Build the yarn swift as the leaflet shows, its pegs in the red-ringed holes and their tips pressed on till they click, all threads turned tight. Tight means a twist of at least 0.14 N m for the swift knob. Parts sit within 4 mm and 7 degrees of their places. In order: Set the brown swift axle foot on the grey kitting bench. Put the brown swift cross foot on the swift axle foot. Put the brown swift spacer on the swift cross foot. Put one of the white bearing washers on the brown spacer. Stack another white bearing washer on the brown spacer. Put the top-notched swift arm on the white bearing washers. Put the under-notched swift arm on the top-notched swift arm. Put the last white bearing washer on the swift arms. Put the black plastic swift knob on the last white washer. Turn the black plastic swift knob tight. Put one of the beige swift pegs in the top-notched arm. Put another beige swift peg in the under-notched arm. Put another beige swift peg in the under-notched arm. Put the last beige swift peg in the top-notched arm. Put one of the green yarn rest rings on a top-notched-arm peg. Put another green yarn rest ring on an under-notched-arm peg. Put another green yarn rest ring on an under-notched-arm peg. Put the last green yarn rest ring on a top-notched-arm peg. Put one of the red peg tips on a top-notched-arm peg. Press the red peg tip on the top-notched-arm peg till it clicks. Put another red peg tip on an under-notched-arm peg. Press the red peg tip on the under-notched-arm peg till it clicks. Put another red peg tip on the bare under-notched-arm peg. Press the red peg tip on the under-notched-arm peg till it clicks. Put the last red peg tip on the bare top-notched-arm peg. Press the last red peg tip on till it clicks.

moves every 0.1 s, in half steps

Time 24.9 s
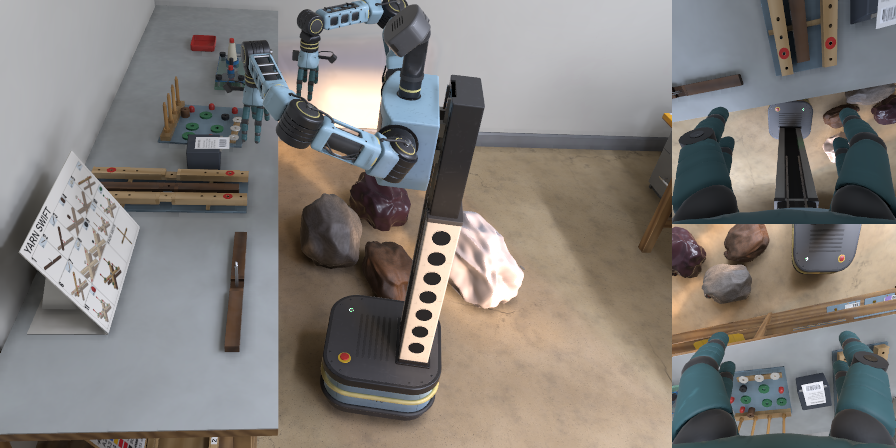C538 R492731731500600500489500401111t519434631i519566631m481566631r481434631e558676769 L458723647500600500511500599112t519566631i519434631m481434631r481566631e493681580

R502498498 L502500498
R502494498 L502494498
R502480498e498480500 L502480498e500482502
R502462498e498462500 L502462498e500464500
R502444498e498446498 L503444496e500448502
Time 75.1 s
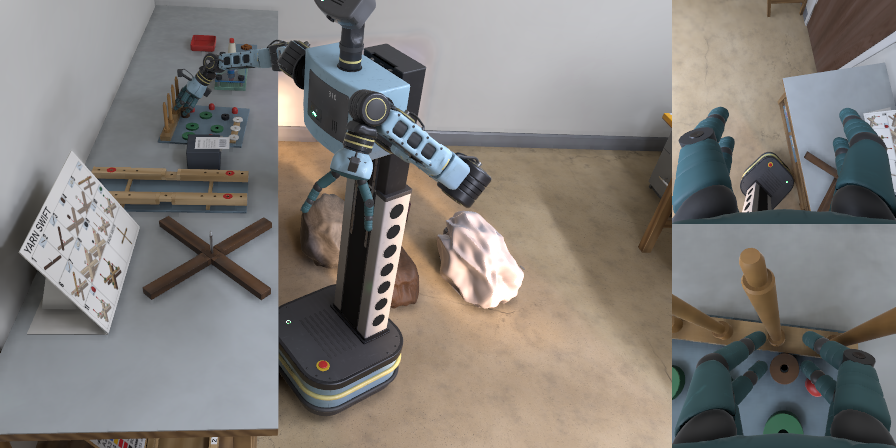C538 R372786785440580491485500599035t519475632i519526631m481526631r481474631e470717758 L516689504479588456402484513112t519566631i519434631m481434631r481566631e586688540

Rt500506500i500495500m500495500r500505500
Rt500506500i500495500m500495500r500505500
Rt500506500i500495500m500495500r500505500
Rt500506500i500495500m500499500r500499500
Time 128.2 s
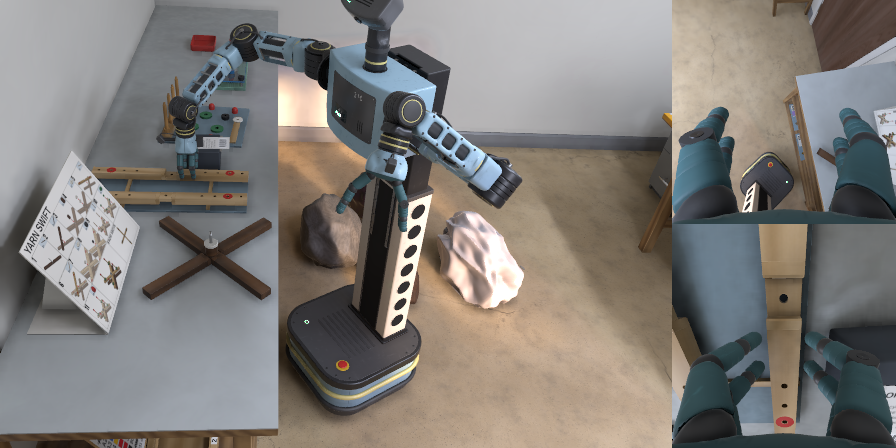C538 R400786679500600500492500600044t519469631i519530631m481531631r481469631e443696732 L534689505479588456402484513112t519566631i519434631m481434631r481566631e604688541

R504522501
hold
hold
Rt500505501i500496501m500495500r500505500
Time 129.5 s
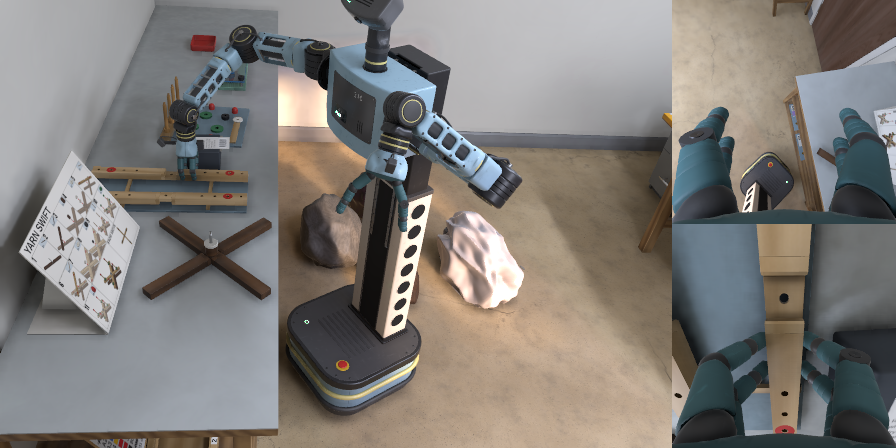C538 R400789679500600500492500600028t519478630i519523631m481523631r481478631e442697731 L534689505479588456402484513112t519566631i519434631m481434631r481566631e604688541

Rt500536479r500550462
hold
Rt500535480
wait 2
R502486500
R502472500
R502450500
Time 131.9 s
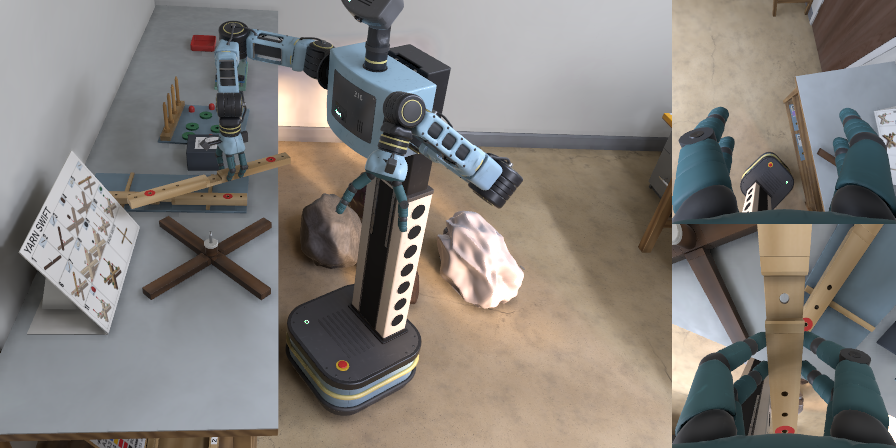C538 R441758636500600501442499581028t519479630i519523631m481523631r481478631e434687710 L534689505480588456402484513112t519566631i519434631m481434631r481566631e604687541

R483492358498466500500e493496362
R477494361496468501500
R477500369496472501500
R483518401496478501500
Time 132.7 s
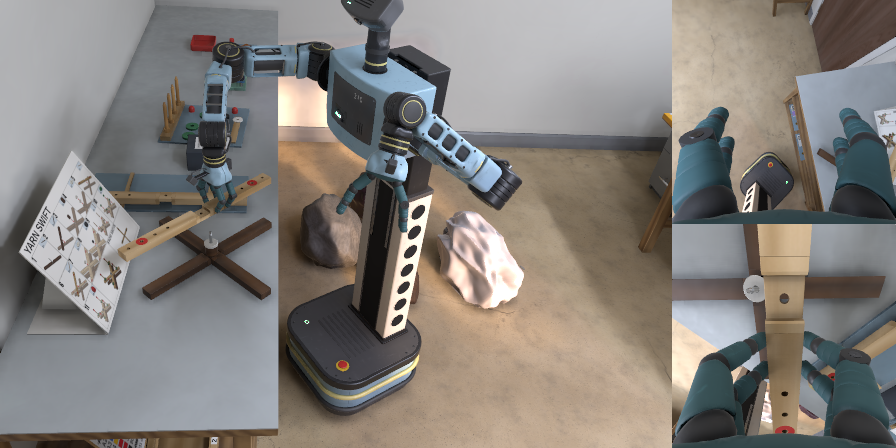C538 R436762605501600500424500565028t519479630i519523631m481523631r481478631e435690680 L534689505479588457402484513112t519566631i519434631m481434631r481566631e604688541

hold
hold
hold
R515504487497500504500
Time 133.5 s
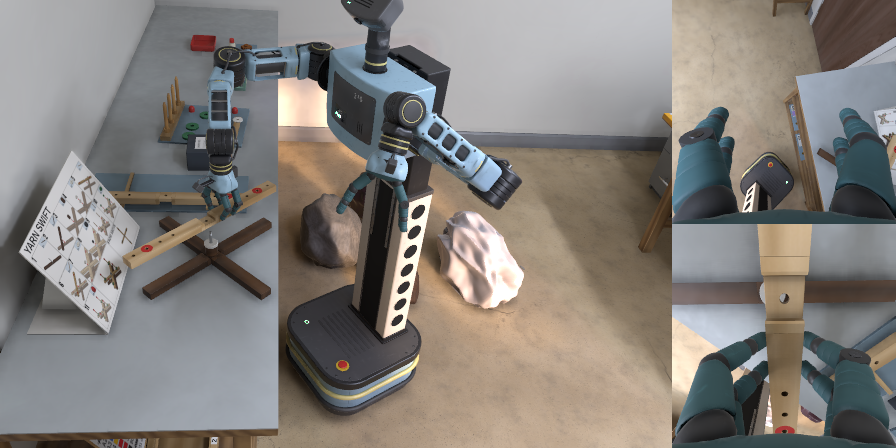C538 R441765599499600500424500565028t519479630i519523631m481523631r481478631e437692674 L534689505479588457402484513112t519566631i519434631m481434631r481566631e604688541

R517516485498500502500
R507518497
R502520502
R502520502
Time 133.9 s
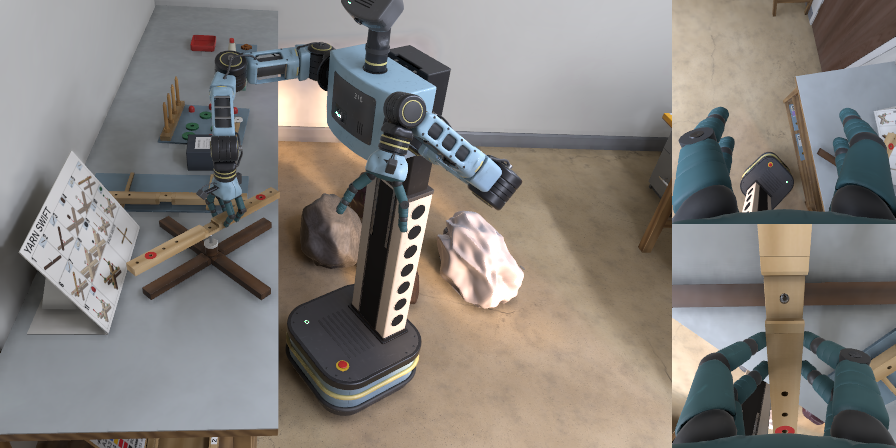C538 R443768597499600499424500565028t519479630i519523631m481523631r481478631e438693671 L534689505479588457402484513112t519566631i519434631m481434631r481566631e604688541

R502520502
R502520502
R502522502t500534481i500449459r500549463
R501526504
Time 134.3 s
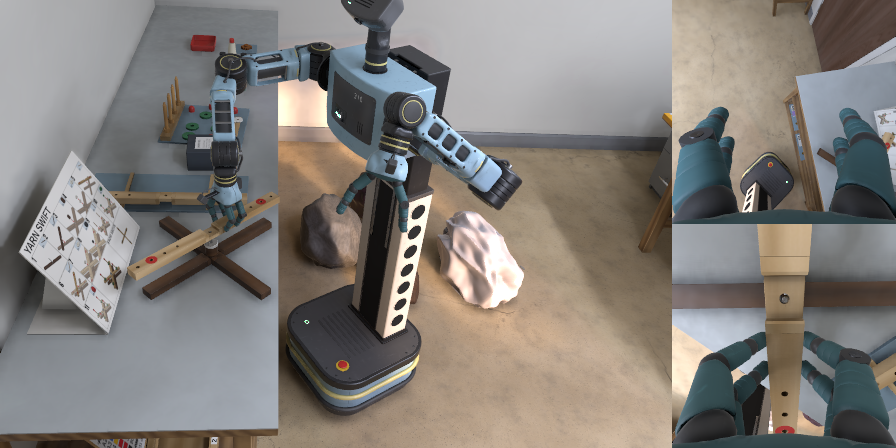C538 R443772597499600499424500565028t519479630i519523631m481523631r481478631e438695671 L534689505479588457402484513112t519566631i519434631m481434631r481566631e604688541

R499532504
R500538502
R498536500
R500518502
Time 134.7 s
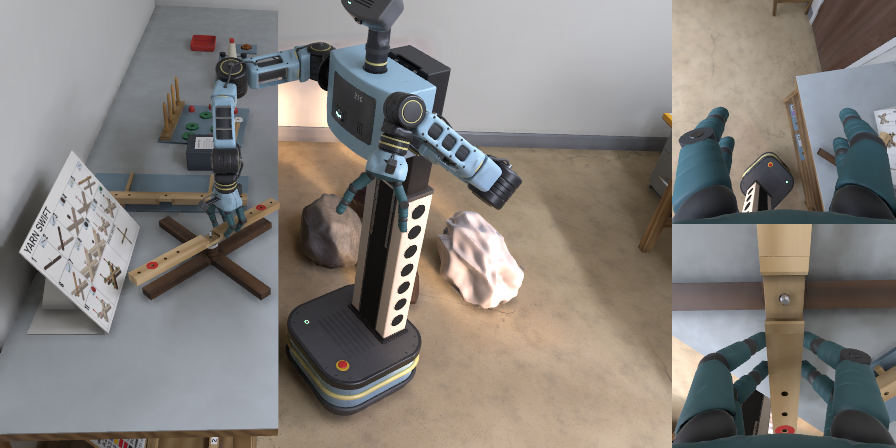C538 R443778597499600499424500565028t519478630i519523631m481523631r481478631e439698670 L534689505479588457402484513112t519566631i519434631m481434631r481566631e604688541

hold
hold
hold
hold
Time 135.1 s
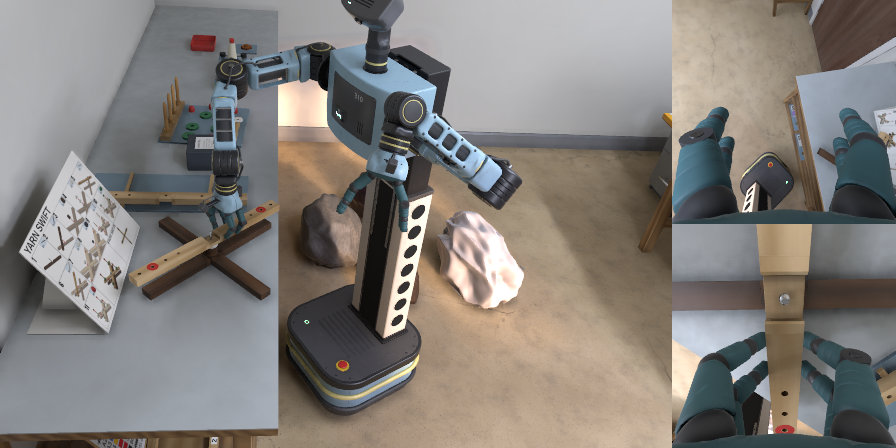C538 R443779597499600499424500565028t519478630i519523631m481523631r481478631e439699670 L534689505479588457402484513112t519566631i519434631m481434631r481566631e604688541

R502500502t500527488i500458474m500457474r500541476
Rt500510497i500483494m500483494r500516494
Rt500499500i500501500m500501500r500499500
Rt500497500i500503500m500503500r500497500
Rt500495500i500505500m500505500r500495500
Rt500490501i500509500m500509500r500490500
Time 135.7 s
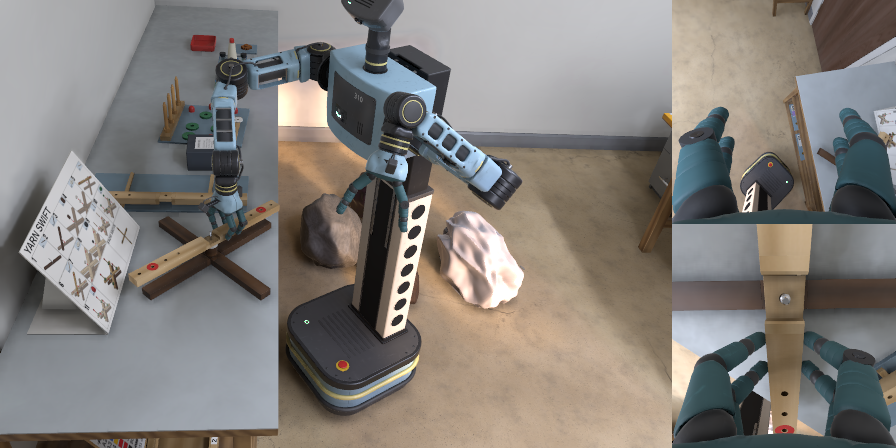C538 R443779597498600499424500565037t519474630i519527631m481527631r481474631e439699670 L534689505479588457402484513112t519566631i519434631m481434631r481566631e604688541

R500500502
Rt500494501i500505500m500505500r500494500
Rt500499500r500498500
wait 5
R501498504
R501498506
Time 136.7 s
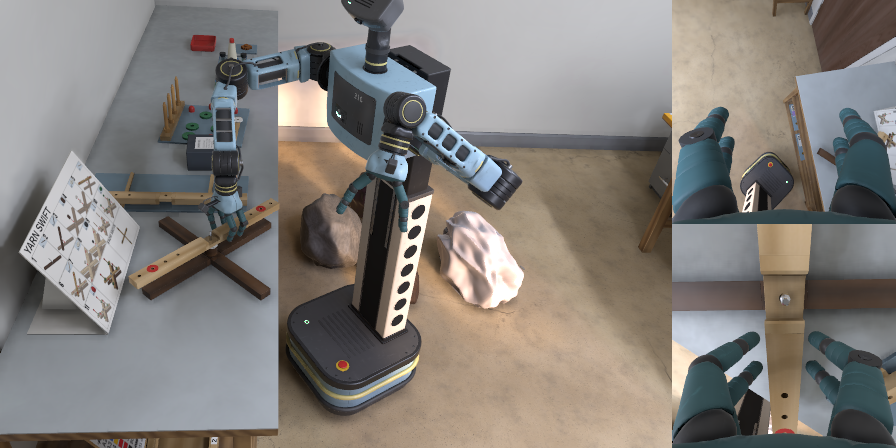C538 R443779597499600499424500565050t519467631i519533631m481533631r481467631e439699670 L534689505479588457402484513112t519566631i519434631m481434631r481566631e604688541

hold
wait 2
R500500502
hold
R500484502
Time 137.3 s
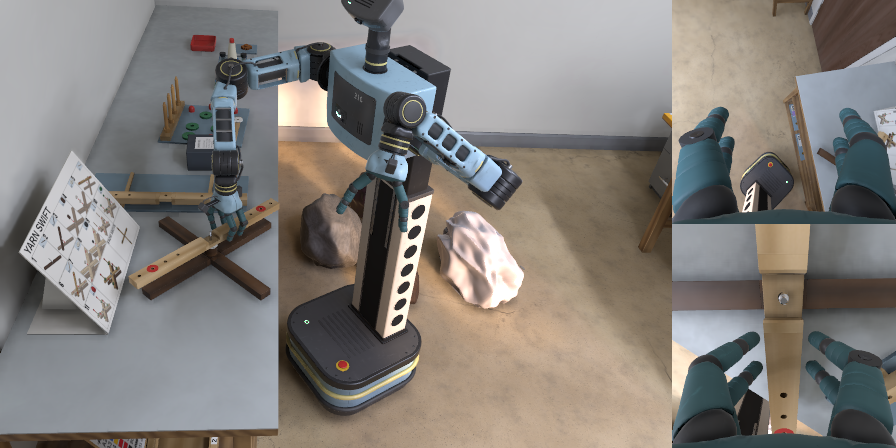C538 R443779597499600499424500565050t519467631i519533631m481533631r481467631e439699670 L534689505479588457402484513112t519566631i519434631m481434631r481566631e604688541

R502456502
R493428513500504500500t500503500i500495500m500495500r500505500
R480410529500512500500t500512497i500482496m500482496r500518496
R459422553500522498500t500505499i500492499m500492499r500508499
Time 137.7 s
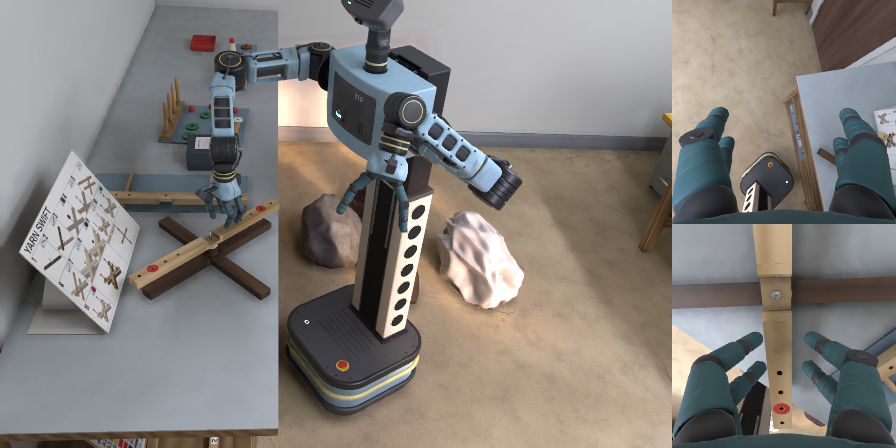C538 R441767599498600499426500568035t519474630i519525630m481525630r481475630e437694673 L534689505479588457402484513112t519566631i519434631m481434631r481566631e604688541

R440454578500534498500t500499500i500502500m500502500r500498500
R424486597500542498500t500494502r500492502
R415506608502546498500e483492595
R413512609502548498500
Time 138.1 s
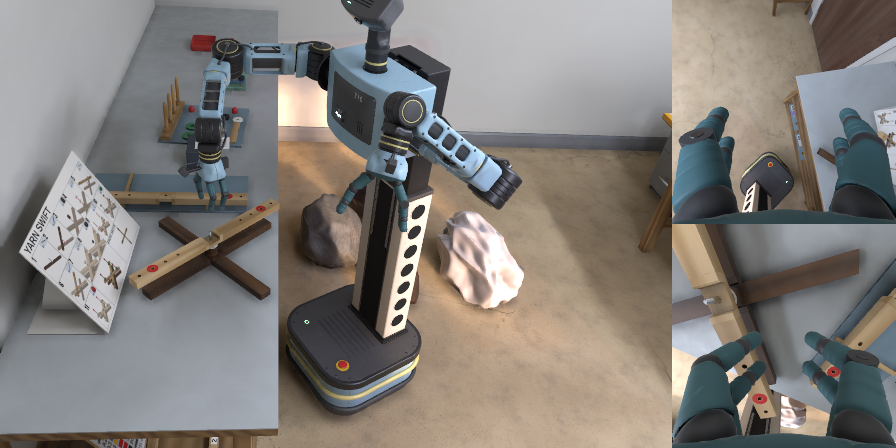C538 R429765615499600499444500583044t519469631i519530631m481530631r481471631e434691688 L534689505479588457402484513112t519566631i519434631m481434631r481566631e604688541

R413514609502548498500
R413514609502550500500
R413516609502550500500
R413518609500548500500
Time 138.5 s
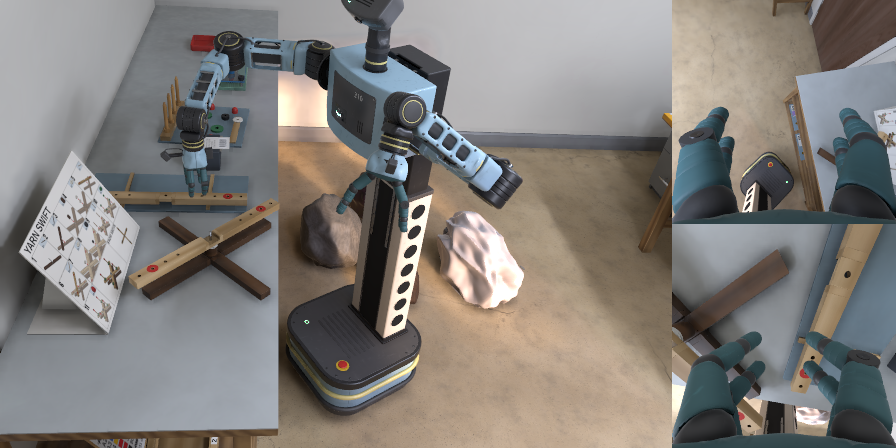C538 R414767632500600500470500595045t519469631i519530631m481530631r481470631e433691702 L534689505479588457402484513112t519566631i519434631m481434631r481566631e604688541

R416522606500546500500
R432532588500538500500
R453544560502526500500
R475542534502514500500
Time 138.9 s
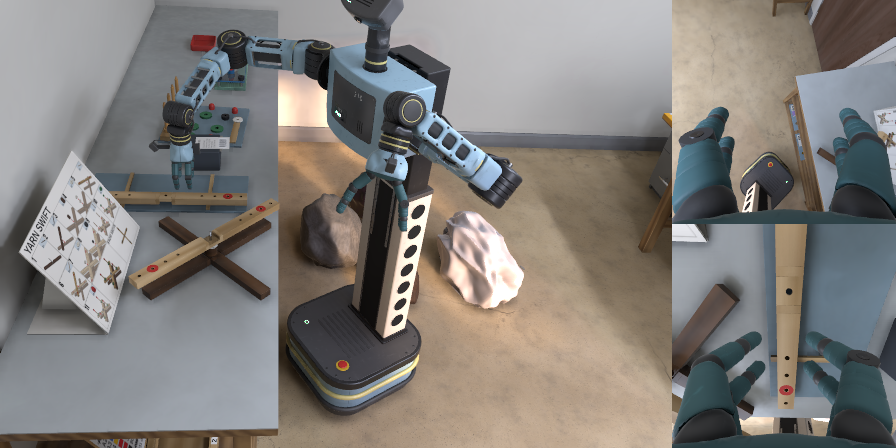C538 R403773646500600500490500599045t519469631i519530631m481530631r481470631e435694712 L534689505479588456402484513112t519566631i519434631m481434631r481566631e604688541

R491528515
hold
R502504502
hold
hold
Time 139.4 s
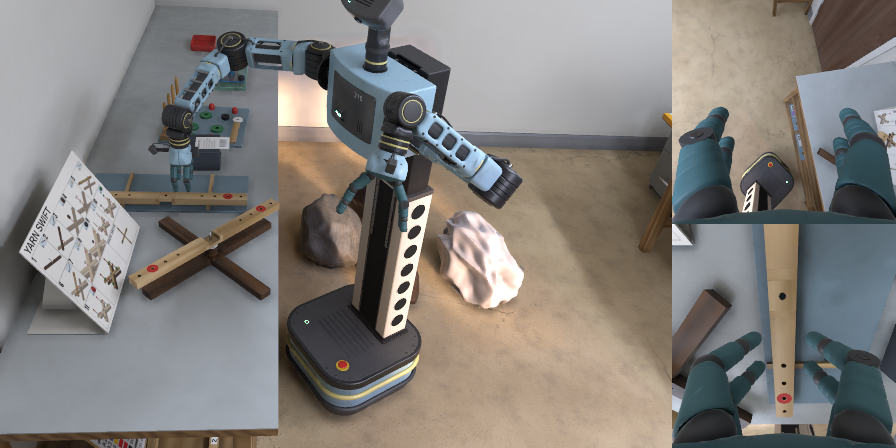C538 R403776647500600500491500600045t519469631i519530631m481530631r481470631e435695712 L534689505479588457402484513112t519566631i519434631m481434631r481566631e604688541

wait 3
R502498500
hold
hold
R502522500
R502544500e497512483
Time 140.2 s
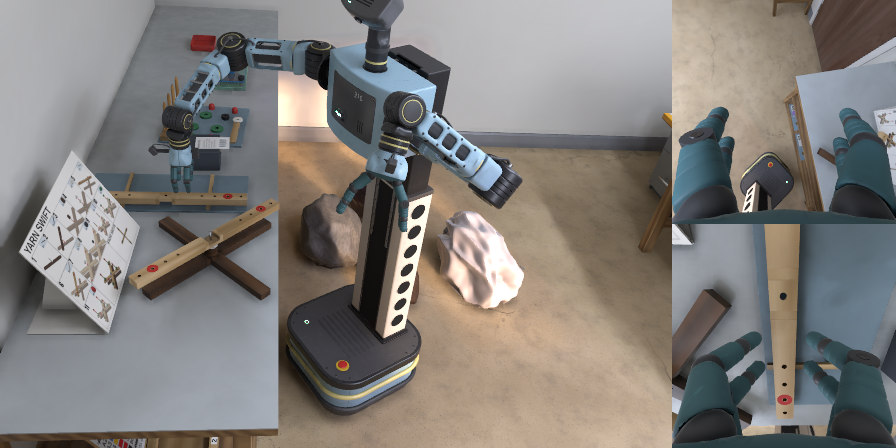C538 R403777646500600500491500600045t519469631i519530631m481530631r481470631e435695711 L534689505479588456402484513112t519566631i519434631m481434631r481566631e604688541

R502560500
R502560500
R502550500
R502538502
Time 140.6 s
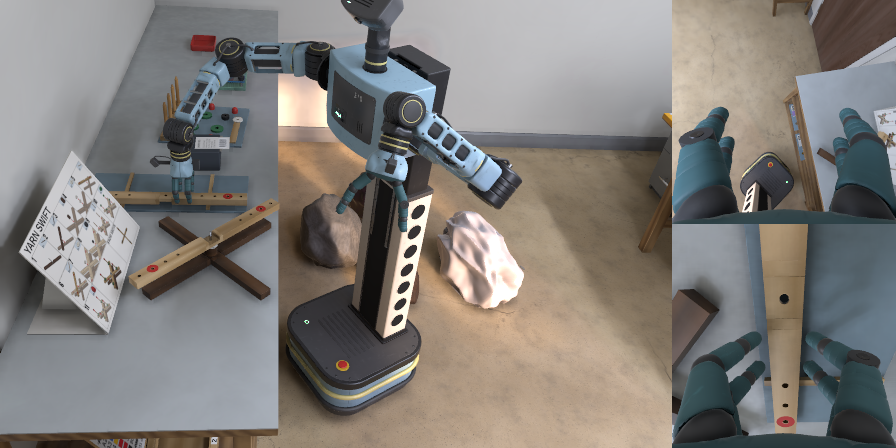C538 R403786646500600501491499600045t519469631i519530631m481530631r481470631e434699708 L534689505479588457402484513112t519566631i519434631m481434631r481566631e604688541

R502522502
hold
hold
Rt500505500i500496500m500495500r500505500
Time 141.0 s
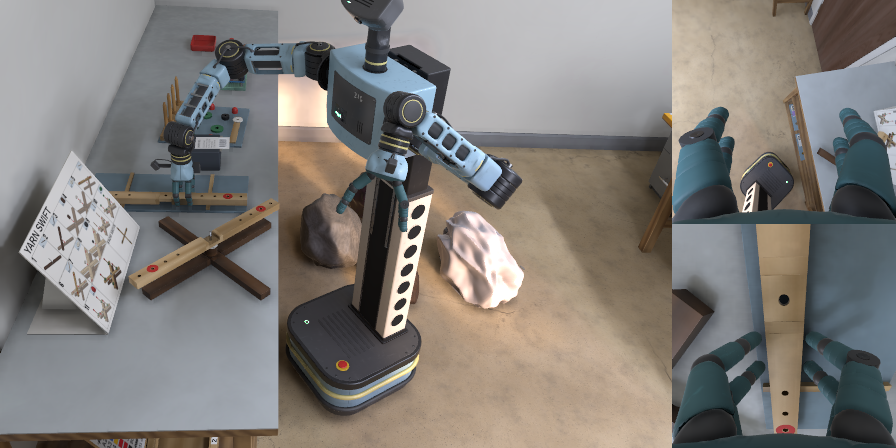C538 R403789646500600500491500600045t519469631i519530631m481530631r481470631e434700708 L534689505479588456402484513112t519566631i519434631m481434631r481566631e604688541

hold
Rt500505500i500495500r500505500
Rt500506500i500496500m500495500r500505500
Rt500506500i500496500m500495500r500505500
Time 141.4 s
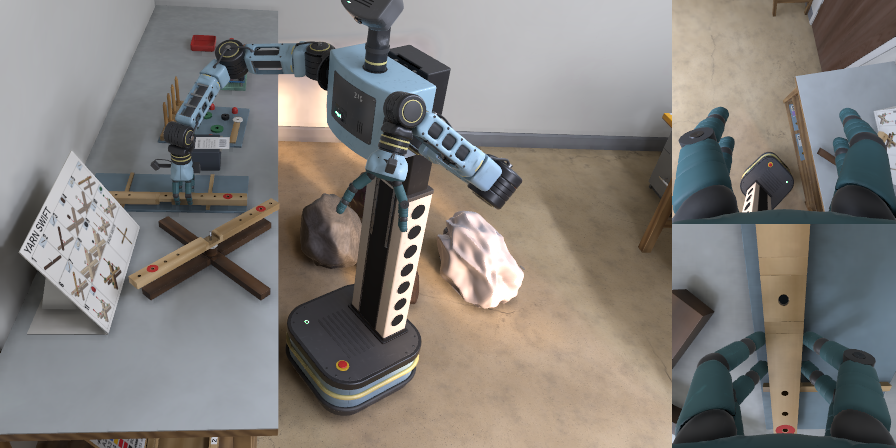C538 R403789646500600500491500600034t519476631i519526631m481526631r481475631e434700708 L534689505479588457402484513112t519566631i519434631m481434631r481566631e604688541

Rt500506500i500496500m500500501r500505500
Rt500508498i500489498m500489497r500511497
Rt500522491i500467486m500466485r500532485
Rt500533481i500451468m500450467r500547468
Rt500536478i500448462m500448461r500550462
Ri500449462r500549463
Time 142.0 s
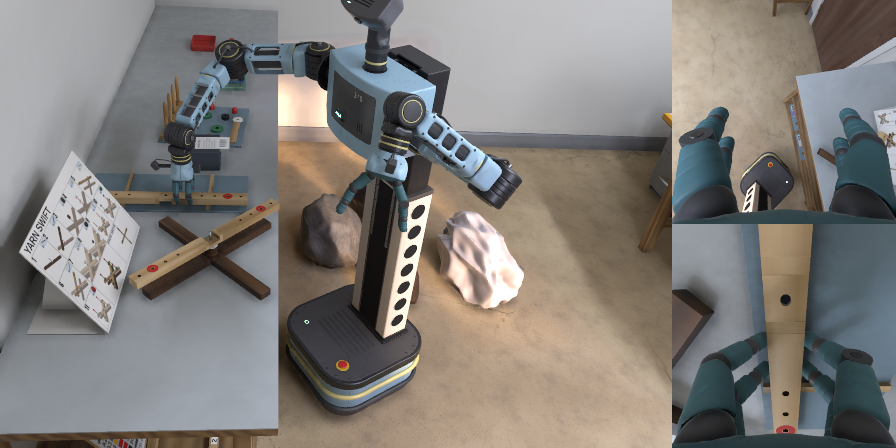C538 R403789646500600500491500600028t519479630i519524631m481524631r481479630e434700708 L534689505479588457402484513112t519566631i519434631m481434631r481566631e604688541

Rr500548463
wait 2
R502488502
R502474502
R500454500
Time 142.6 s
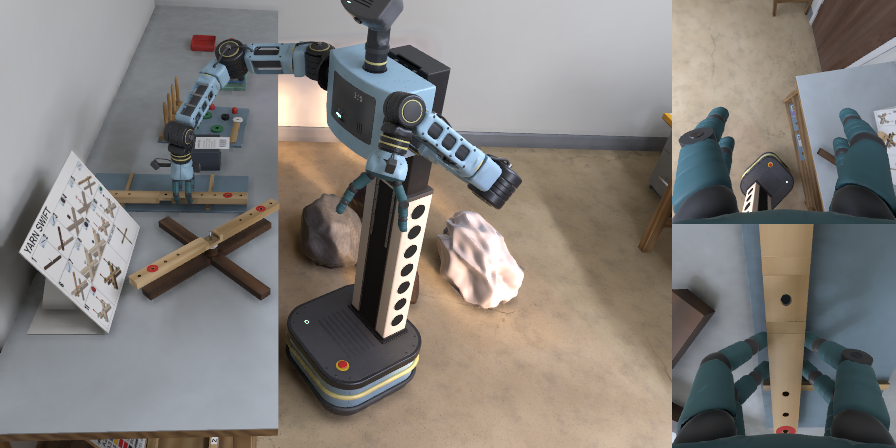C538 R403788646500600500491500600028t519480630i519524631m481524631r481479630e434699708 L534689505479588457402484513112t519566631i519434631m481434631r481566631e604688541

R502436498
R513420484500506502500
R529412467500514502500
R549424438500524500500
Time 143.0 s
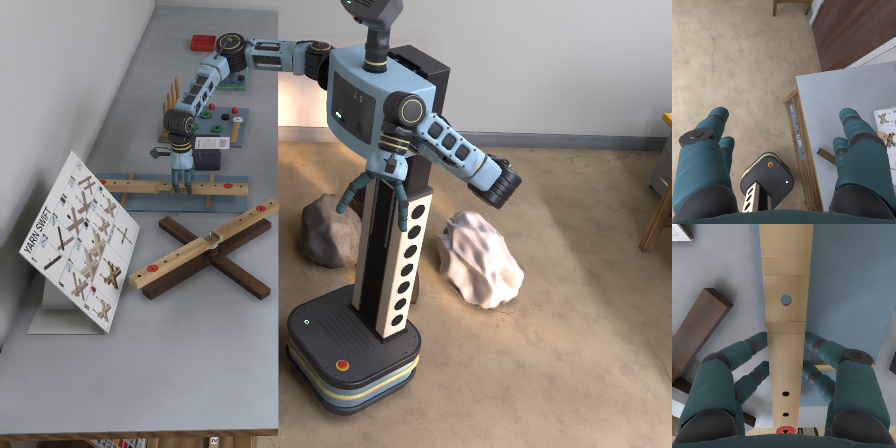C538 R405776644500600500494500600028t519480630i519524631m481524631r481479630e434695710 L534689505479588456402484513112t519566631i519434631m481434631r481566631e604688541

R568442416500532500500
R579458401500538500500t499534480i500449461r500548464e491482431
R582464394500540500500e496482418
R585466392500542500500
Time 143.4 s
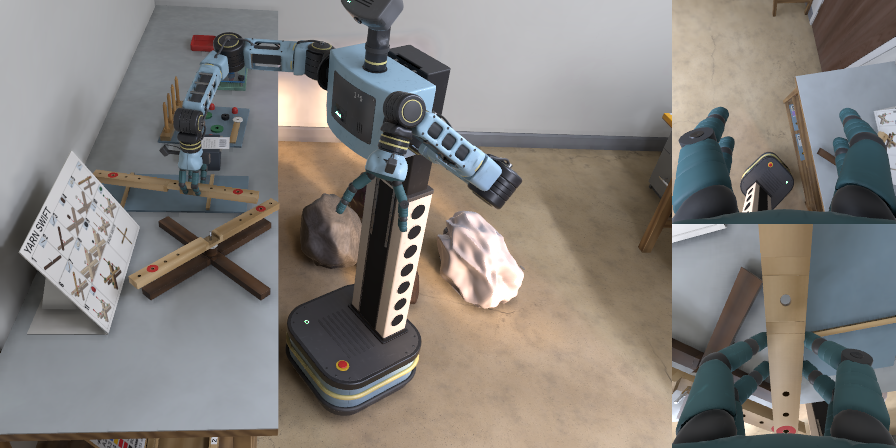C538 R416768629500600500514500599028t518479630i519524631m481524631r481479630e433692700 L534689505480588456402484513112t519566631i519434631m481434631r481566631e604688541

R585468392500542500500
R584466394498542502500
R584468394500542502500
R584468394500542502500
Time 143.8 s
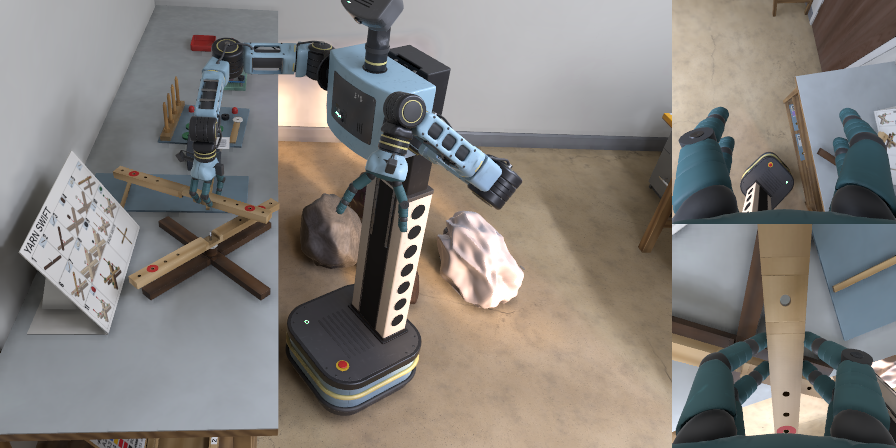C538 R430763610500600500538500593028t518479630i519524631m481524631r481479630e434690685 L534689505479588456402484513112t519566631i519434631m481434631r481566631e604688541

R584468394500540500500
R583474398498540500500
R578482405498538500500
R559504430498528502500
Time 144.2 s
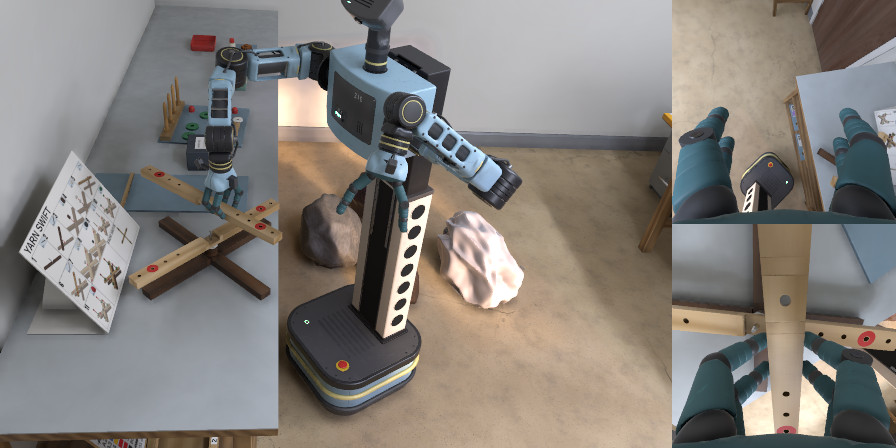C538 R443759592500600501558499581028t518479630i519524631m481524631r481479630e440690668 L534689505479588457402484513112t519566631i519434631m481434631r481566631e604688541

R537524456500518502500
R518526481
R507516495
hold
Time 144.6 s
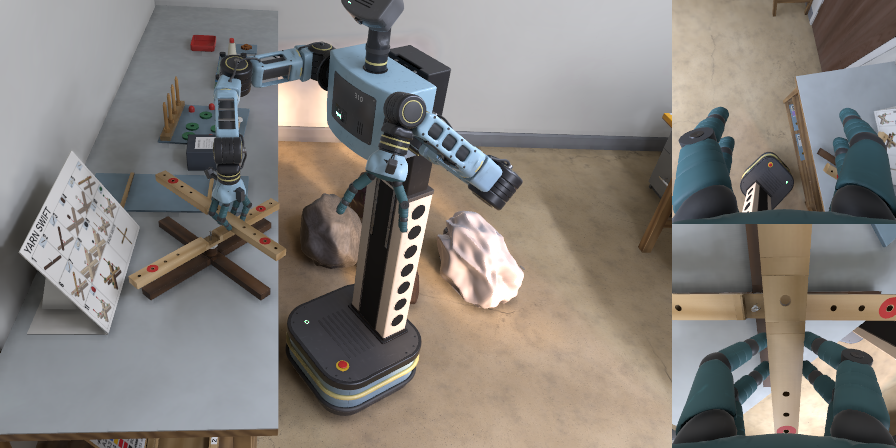C538 R448762586500600501565500576028t518479630i519524631m481524631r481479630e443692662 L534689505479588457402484513112t519566631i519434631m481434631r481566631e604688541

hold
hold
hold
hold
Rt501534481m500448460
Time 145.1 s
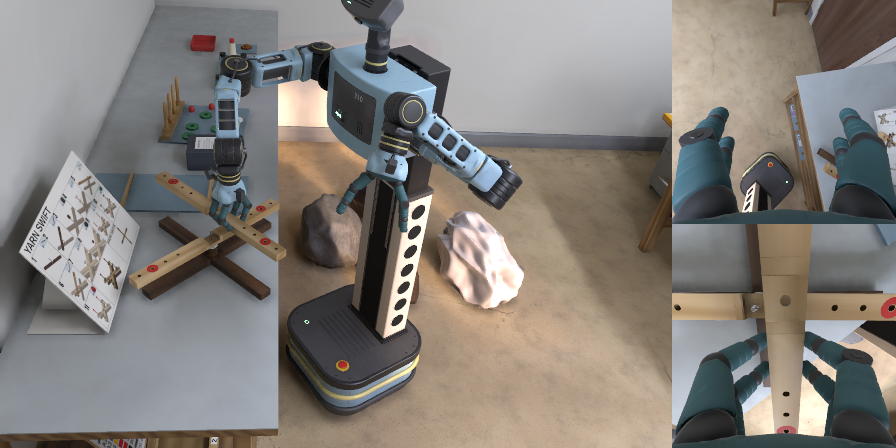C538 R448763586500600500564500576028t518479630i519524631m481524631r481479630e443692662 L534689505479588457402484513112t519566631i519434631m481434631r481566631e604688541

hold
hold
R491502482
R483508460500502500500
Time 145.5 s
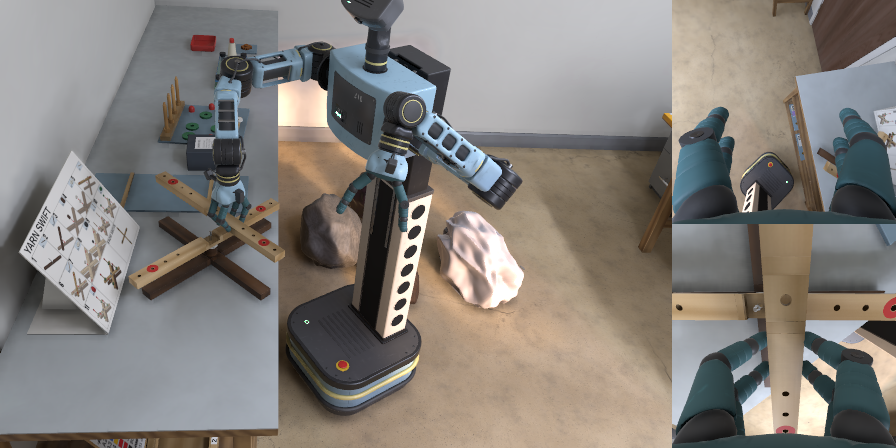C538 R447763585500600500564500576028t519479630i519524631m481524631r481479630e444692661 L534689505479588456402484513112t519566631i519434631m481434631r481566631e604688541

R482512446
R484514448
R489516465500502502500
R495518485
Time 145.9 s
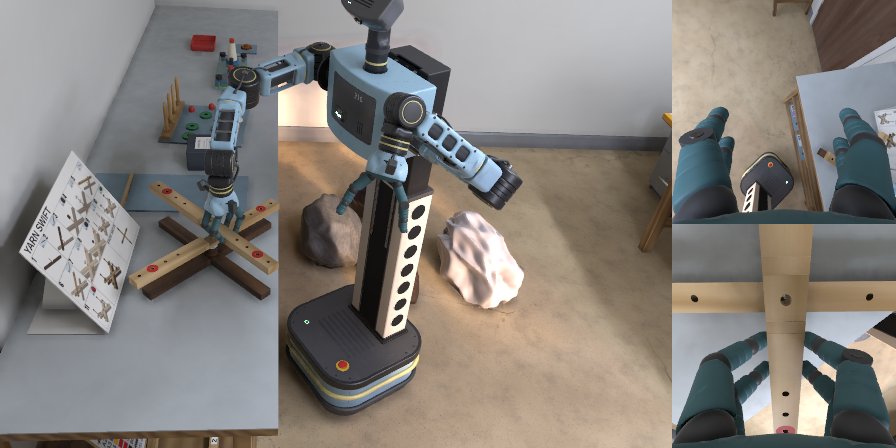C538 R444766577500600501565499576028t519479630i519524631m481524631r481479630e450696652 L534689504479588457402484513112t519566631i519434631m481434631r481566631e604688541

R498520498
R500520502
R502520502
R502522502
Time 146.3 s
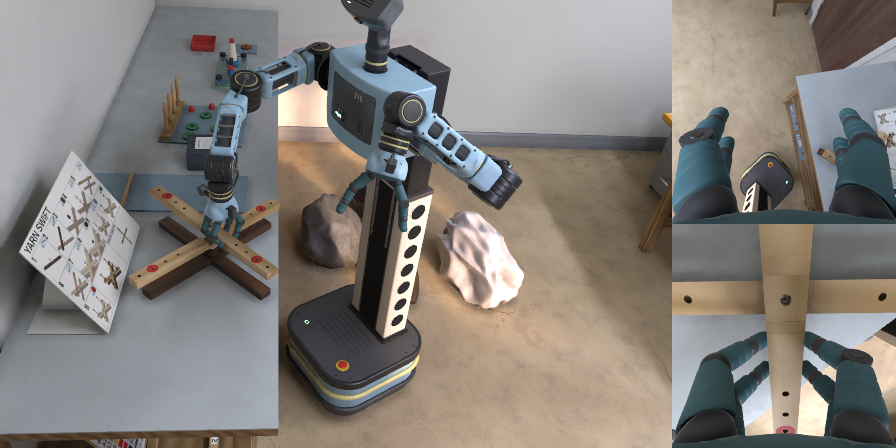C538 R444770576500600500566500576028t519479630i519524631m481524631r481479630e451698651 L534689505479588456402484513112t519566631i519434631m481434631r481566631e604688541

R501522504
R499522504
R499522504
R501524504
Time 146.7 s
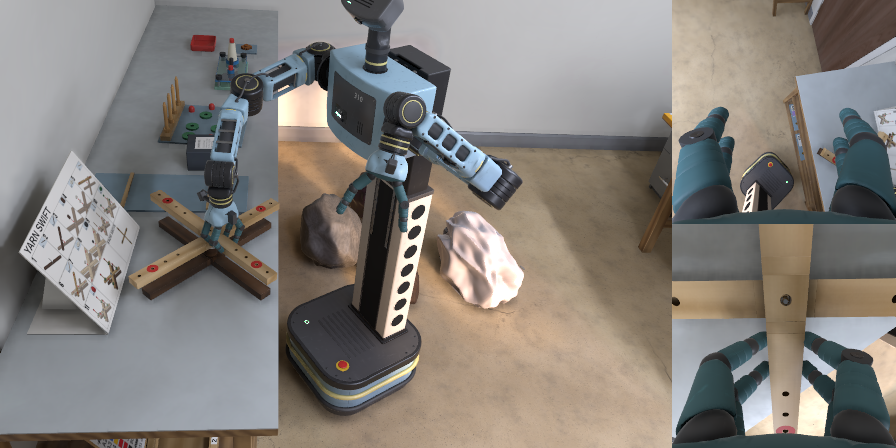C538 R444774576500600500566500576028t519479630i519524631m481524631r481479630e452700651 L534689505479588457402484513112t519566631i519434631m481434631r481566631e604688541

R501526504
R501526504
R501518504
hold
